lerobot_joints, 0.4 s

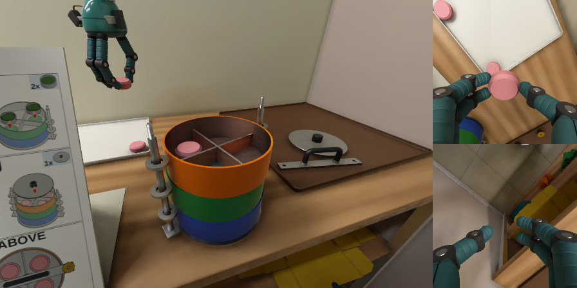R joints 82 77 -75 101 95 -81 -43, 461 -326 144, -1 -1 -100, 9 100 -1, 30, tips 0 -24 145, 12 23 146, -12 23 147. L joints 112 81 -115 88 -72 69 28, 498 427 186, 5 6 -100, 99 11 6, 35, tips 0 27 145, 12 -26 146, -12 -26 147. Torso joints 481. Base. Head 24 30. Camera 191 37 260, 79 36 -50, 41 -91 0
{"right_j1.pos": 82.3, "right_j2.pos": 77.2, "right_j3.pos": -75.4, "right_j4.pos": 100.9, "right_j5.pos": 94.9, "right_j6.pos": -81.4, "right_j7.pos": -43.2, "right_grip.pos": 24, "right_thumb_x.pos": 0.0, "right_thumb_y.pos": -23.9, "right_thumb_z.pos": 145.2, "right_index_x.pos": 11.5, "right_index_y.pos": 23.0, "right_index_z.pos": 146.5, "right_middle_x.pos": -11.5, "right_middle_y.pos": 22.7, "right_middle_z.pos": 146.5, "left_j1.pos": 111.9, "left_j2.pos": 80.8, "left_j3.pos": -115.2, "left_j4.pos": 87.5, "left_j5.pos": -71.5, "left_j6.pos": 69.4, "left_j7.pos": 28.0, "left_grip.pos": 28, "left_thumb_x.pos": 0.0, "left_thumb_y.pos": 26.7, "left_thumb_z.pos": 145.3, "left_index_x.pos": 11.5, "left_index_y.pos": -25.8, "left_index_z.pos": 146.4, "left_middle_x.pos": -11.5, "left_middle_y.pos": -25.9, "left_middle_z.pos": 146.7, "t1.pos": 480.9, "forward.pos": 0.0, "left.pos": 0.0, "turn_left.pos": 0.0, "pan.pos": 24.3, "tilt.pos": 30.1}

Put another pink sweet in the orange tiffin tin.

{"right_j1.pos": 82.4, "right_j2.pos": 77.3, "right_j3.pos": -75.3, "right_j4.pos": 101.0, "right_j5.pos": 94.9, "right_j6.pos": -81.4, "right_j7.pos": -43.2, "right_grip.pos": 24, "right_thumb_x.pos": 0.0, "right_thumb_y.pos": -24.0, "right_thumb_z.pos": 145.6, "right_index_x.pos": 11.5, "right_index_y.pos": 23.2, "right_index_z.pos": 146.7, "right_middle_x.pos": -11.5, "right_middle_y.pos": 22.7, "right_middle_z.pos": 146.8, "left_j1.pos": 115.1, "left_j2.pos": 75.4, "left_j3.pos": -113.3, "left_j4.pos": 99.1, "left_j5.pos": -73.3, "left_j6.pos": 70.1, "left_j7.pos": 20.7, "left_grip.pos": 17, "left_thumb_x.pos": 0.0, "left_thumb_y.pos": 18.6, "left_thumb_z.pos": 142.7, "left_index_x.pos": 11.5, "left_index_y.pos": -18.9, "left_index_z.pos": 144.8, "left_middle_x.pos": -11.5, "left_middle_y.pos": -19.2, "left_middle_z.pos": 145.4, "t1.pos": 480.3, "forward.pos": 0.0, "left.pos": 0.1, "turn_left.pos": 0.0, "pan.pos": 24.3, "tilt.pos": 30.1}
